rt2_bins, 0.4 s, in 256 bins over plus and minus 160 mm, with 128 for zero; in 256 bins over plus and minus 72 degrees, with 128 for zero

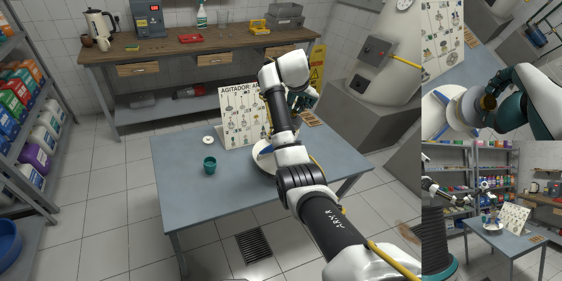R 559 -496 307, 0 0 -100, 29 -96 0, 31, tips 15 24 124, 24 69 125, 6 70 125, -10 41 58, -22 41 51. Base. Head -18 42. Camera 90 -30 733, 68 -23 -70, -31 -95 1

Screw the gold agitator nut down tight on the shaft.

0 127 128 128 129 128 207 169 128 128 128 128 128 128 128 129 128 128 128 132 129 127 134 128 128 128 128 128
